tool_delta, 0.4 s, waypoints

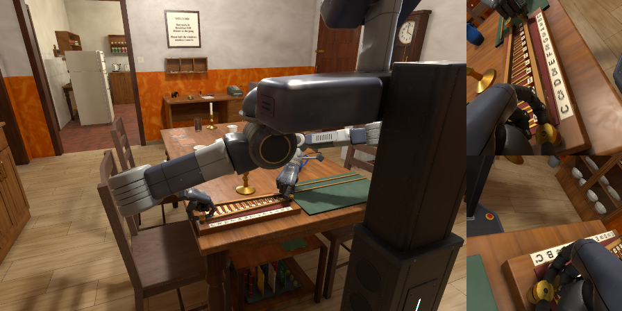R 226 568 961, 0 100 0, -53 0 -85, 10, tips 15 28 107, 18 63 108, 7 44 66, -9 40 59, -21 40 54. L -124 568 820, 0 100 0, -87 0 -50, 10, tips 18 -29 107, 23 -63 108, 6 -44 66, -9 -40 58, -21 -39 53. Base. Camera 1375, -1 36 93, 100 1 0

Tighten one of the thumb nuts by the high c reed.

R500499501500500536490t504516492i504482489m500500497r499501498l500501498 L503498501500501559490t501484492i498517490m500499497r499498498l500499499 B500500500
